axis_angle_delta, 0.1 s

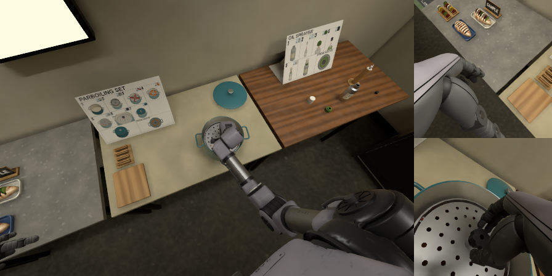R 471 -324 114, -2 -1 -100, 85 -52 -1, 39, tips 15 20 124, 23 74 125, 5 74 126, -11 40 66, -27 38 59. L 426 385 446, 3 -51 -86, -47 -77 44, 96, tips 15 12 123, 26 -105 124, 5 -106 125, -16 -106 122, -40 -102 103. Base. Head -35 66. Camera 209 -34 933, 33 -23 -91, -57 -82 0

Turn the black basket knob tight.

right position: 0.1 -0.1 0.1; rotation: 0.02 -0.01 1.00 27.0; gripper: 3.8; thumb: 0.0 0.0 0.0; index: 0.0 -0.1 0.0; middle: 0.0 0.0 0.0; ring: 0.0 0.0 0.0; little: 0.0 0.0 0.0
left position: 0.0 0.0 0.0; thumb: 0.0 0.0 0.0; index: 0.0 0.0 0.0; middle: 0.0 0.0 0.0
